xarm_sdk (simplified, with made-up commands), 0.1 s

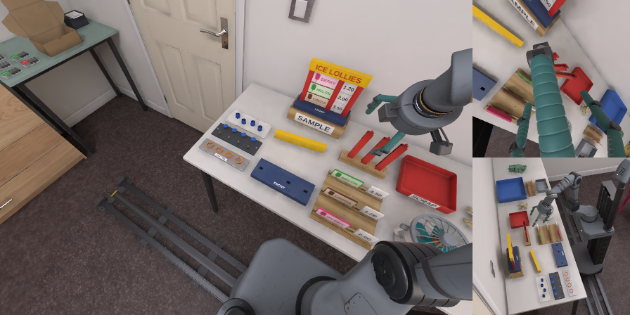R 545 44 278, 47 -1 -88, 88 0 47, 128. Base. Camera -1 206 714, 46 29 -84, 54 -84 0
arm.set_servo_cartesian([545.4, 43.9, 278.3, 152.1, 0.2, 89.6])
arm.set_gripper_position(850)
base.move(0.0, 0.0, 0.0)

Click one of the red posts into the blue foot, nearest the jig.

arm.set_servo_cartesian([545.4, 43.9, 257.8, 152.1, 0.2, 89.7])
base.move(0.0, -0.2, 0.0)
